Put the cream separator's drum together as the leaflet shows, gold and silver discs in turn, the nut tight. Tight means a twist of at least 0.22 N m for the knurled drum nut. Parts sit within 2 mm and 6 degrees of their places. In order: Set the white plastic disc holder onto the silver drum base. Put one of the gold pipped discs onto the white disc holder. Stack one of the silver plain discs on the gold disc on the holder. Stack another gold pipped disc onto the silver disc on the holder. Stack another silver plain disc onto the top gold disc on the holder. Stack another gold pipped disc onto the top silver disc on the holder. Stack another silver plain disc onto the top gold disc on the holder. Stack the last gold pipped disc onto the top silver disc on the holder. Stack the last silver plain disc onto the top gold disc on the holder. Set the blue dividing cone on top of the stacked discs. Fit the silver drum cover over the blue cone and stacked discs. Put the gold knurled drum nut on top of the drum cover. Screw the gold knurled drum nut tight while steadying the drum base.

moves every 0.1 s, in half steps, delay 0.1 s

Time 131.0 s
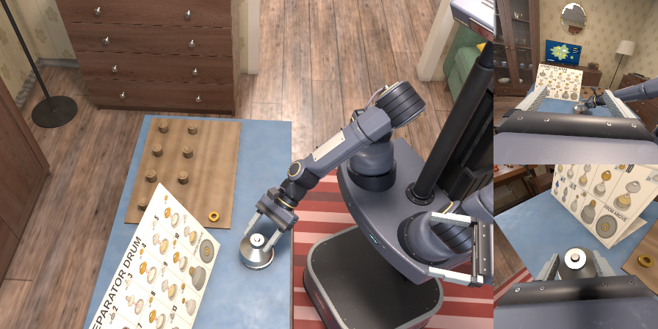C551 R507783404442559444430499571064e594693445 L592701359404507527526492596110e685690412

R501494503497500512500
hold
R499502502499500502500
R499502502
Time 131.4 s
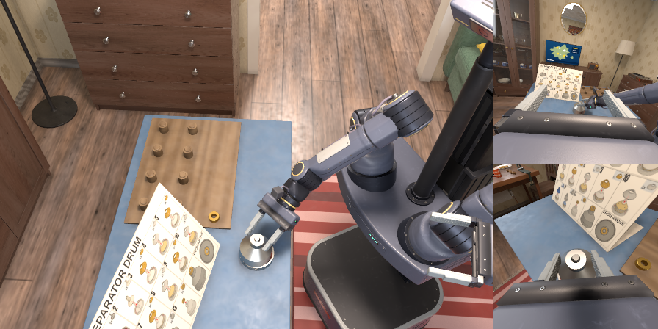C551 R507782404440556443430497571044e598695442 L592701359404507527526492596110e685690412

hold
hold
R501500503499500497500
R501498503501500494500
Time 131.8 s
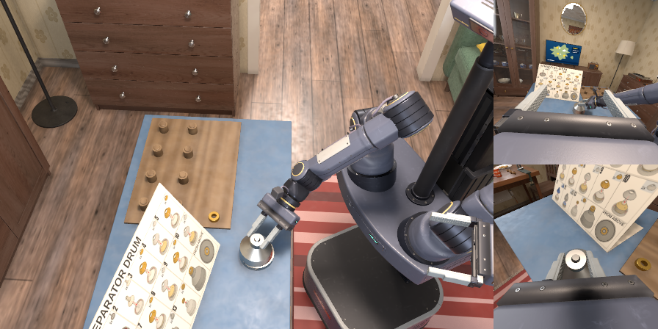C551 R507782404440557443430497571040e597695442 L592701359404507527526492596110e685690412

R501498503501500492500
R501498503502500490500
hold
hold
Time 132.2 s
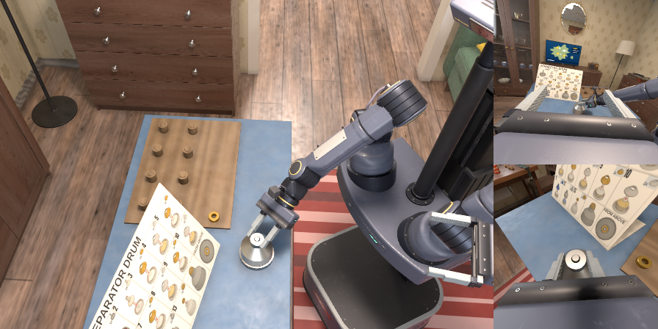C551 R507781404443561444430500571040e593691448 L592701359404507527526492596110e685690412

hold
hold
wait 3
R502502501503500499500
R502502501503500497500
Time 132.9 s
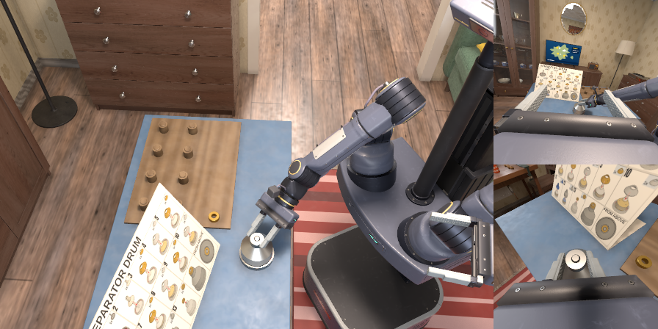C551 R507782404443561444430500571040e593691448 L592701359404507527526492596110e685690412

hold
R499504502
R499506502
R501508503
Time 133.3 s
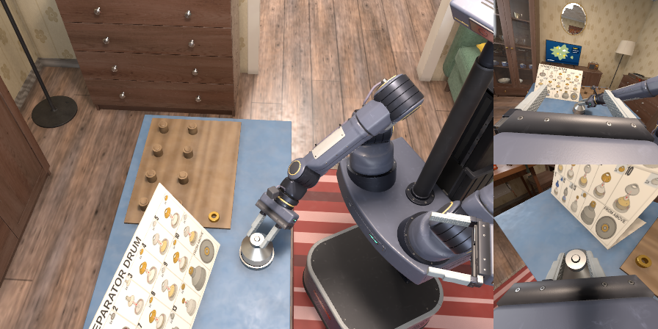C551 R507782404444562445430500571040e592690449 L592701359404507527526492596110e685690412

R501508503
R501508503
hold
hold
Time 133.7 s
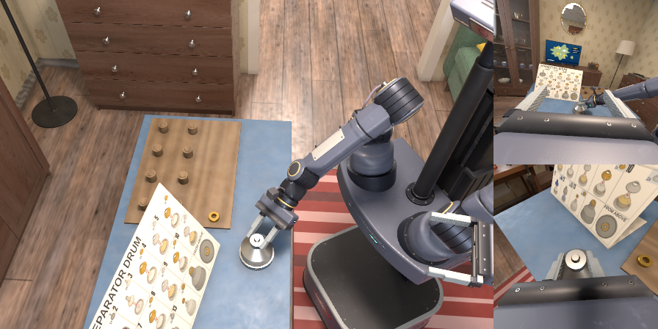C551 R507783404444562445430500571040e592691448 L592701359404507527526492596110e685690412

hold
hold
hold
R502502501500500500524
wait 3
